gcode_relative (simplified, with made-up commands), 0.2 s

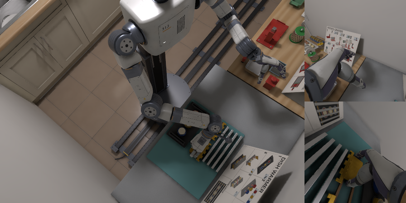R 558 -173 25, -5 -4 -100, 23 -97 2, 87, tips 16 -4 125, 24 98 125, 6 98 125, -10 41 62, -21 40 56. L 535 287 260, 59 -20 -78, -45 -89 -11, 96, tips 15 12 123, 21 -106 124, 4 -106 125, -13 -107 122, -28 -104 102. Base. Camera 650 -416 1421, -32 14 -94, 61 79 -9

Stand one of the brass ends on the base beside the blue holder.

T1 G91 G1 X0.0 Y0.0 Z0.0 A0.0 B0.0 C0.0 S71.0
T1 M100 (thumb) 0.0 6.6 0.7
T1 M100 (index) -0.8 -3.1 -0.2
T1 M100 (middle) 0.2 -4.0 0.8
T1 M100 (ring) 0.1 -0.3 -1.2
T1 M100 (little) -0.4 1.0 -0.8
